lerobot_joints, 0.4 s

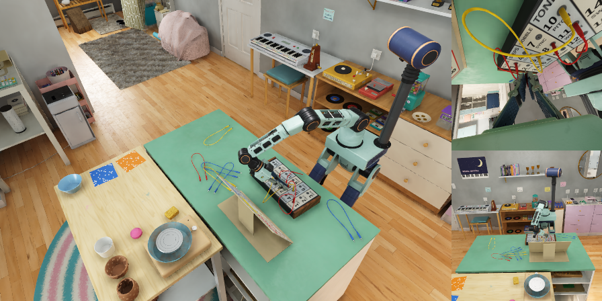R joints 9 63 -15 59 35 104 23, 521 -20 136, -49 57 -67, -76 -65 0, 8. Torso joints 344. Base. Camera 1300 633 1342, -40 -61 -68, -80 59 -6
{"j1.pos": 8.9, "j2.pos": 63.2, "j3.pos": -14.5, "j4.pos": 59.0, "j5.pos": 34.8, "j6.pos": 103.9, "j7.pos": 22.7, "grip.pos": 5, "t1.pos": 344.2, "forward.pos": 0.0, "left.pos": 0.0, "turn_left.pos": 0.0}

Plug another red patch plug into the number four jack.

{"j1.pos": 10.8, "j2.pos": 66.5, "j3.pos": -14.0, "j4.pos": 58.8, "j5.pos": 35.7, "j6.pos": 102.8, "j7.pos": 22.0, "grip.pos": 0, "t1.pos": 344.2, "forward.pos": 0.0, "left.pos": -0.1, "turn_left.pos": 0.0}
